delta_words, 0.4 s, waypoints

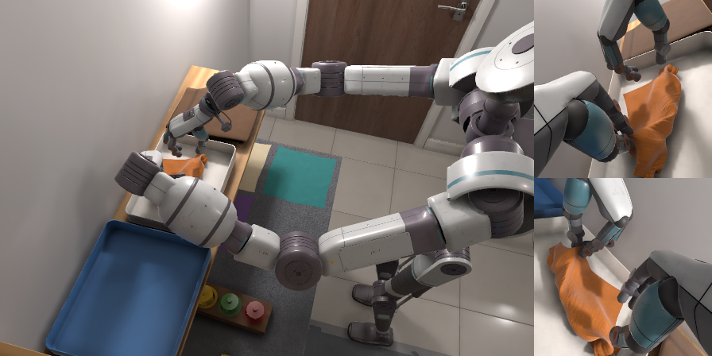R -196 1111 883, -2 100 0, -100 -2 -9, 40, tips 21 28 153, 30 88 155, 6 88 155. L -271 1115 756, -1 100 1, 20 1 -98, 0, tips 21 -47 153, 30 -63 154, 6 -60 154. Base. Camera 1522, 3 82 58, 100 -4 0

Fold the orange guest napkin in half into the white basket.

R right 8 down 20 near 15 cw 4 open 1t500500500i500500500m500500500 L right 0t504469487i498519491m501510495 B500500500
